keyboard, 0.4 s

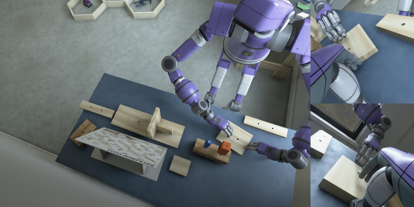R 321 1163 339, 39 87 -30, 69 -49 -53, 47, tips 15 14 125, 21 76 126, 4 76 125, -12 77 122. L 492 1177 219, -1 100 0, 79 0 -61, 96, tips 15 12 123, 21 -106 124, 4 -103 126, -13 -106 121. Base. Camera 1194, -7 91 41, 100 8 0

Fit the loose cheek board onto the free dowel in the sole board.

R> d1 r9 s1 i1 j1 x14 thumb 0 4 -1 L> middle 1 -3 0 ring 0 -1 0
